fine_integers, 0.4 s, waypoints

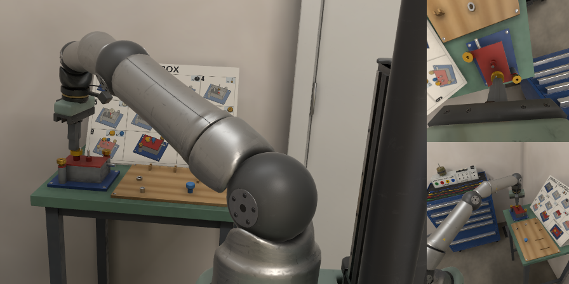R 485 -588 86, 8 -3 -100, 27 96 -1, 0. Base. Camera 103 604 502, 2 -95 -31, -100 -4 4
48490,-58795,8580,4176,30287,-257,0,0,0,0

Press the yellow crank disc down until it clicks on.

48553,-58800,7052,4191,30306,-237,35,4,0,0
